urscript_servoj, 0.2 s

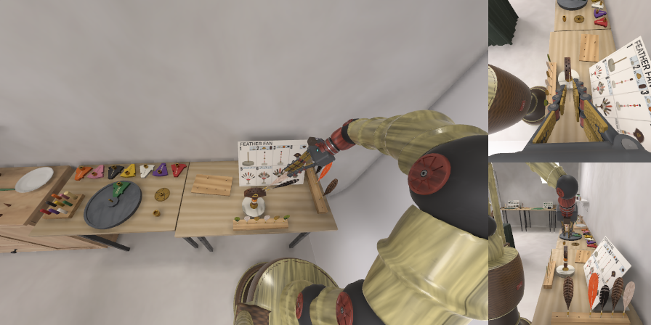R joints 10 2 23 102 35 73 50, 488 74 354, -13 58 -81, 98 22 0, 14. Torso joints 254. Base. Camera 51 205 938, 61 11 -79, 17 -98 0
servoj([0.1773, 0.0335, 0.4045, 1.7735, 0.6109, 1.2656, 0.8795])
rq_move(228)
set_torso([0.254])
set_base([0.000, 0.000, 0.0000])

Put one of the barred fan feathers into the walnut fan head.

servoj([0.2109, 0.0394, 0.3747, 1.7381, 0.5840, 1.3344, 0.8855])
rq_move(213)
set_base([0.000, 0.000, 0.0001])
